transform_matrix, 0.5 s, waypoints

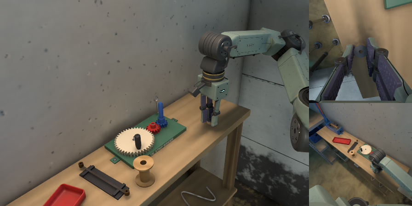R 510 73 49, 0 0 -100, 97 -25 0, 22. Camera 121 677 552, 62 -58 -53, -71 -71 -6
matrix: 0.252 0.968 0.000 0.510 0.968 -0.252 -0.004 0.073 -0.003 0.001 -1.000 0.049; gripper: 0.022

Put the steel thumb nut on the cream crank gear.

matrix: -0.318 0.948 0.001 0.568 0.948 0.318 -0.004 0.171 -0.004 0.000 -1.000 0.070; gripper: 0.000
